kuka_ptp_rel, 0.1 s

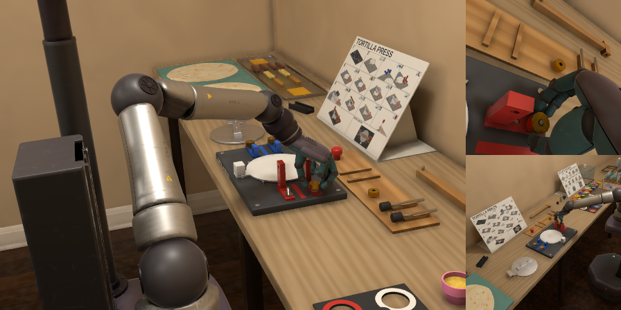R joints -91 50 -60 82 12 50 59, 467 401 48, -1 0 -100, 96 -29 -1, 28, tips 14 25 124, 24 68 125, 6 68 124, -9 42 58, -22 41 52. Torso joints 582. Base. Camera -12 -822 682, 20 90 -39, 97 -25 -7

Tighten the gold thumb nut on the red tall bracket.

PTP_REL {A1 4.88, A2 -4.44, A3 6.53, A4 2.55, A5 -0.10, A6 -5.79, A7 -10.93}
GRIP(28.3)
SET_index({index_x -0.5, index_y 1.2, index_z 0.1})
SET_ring({ring_x -0.5, ring_y 0.0, ring_z 1.0})
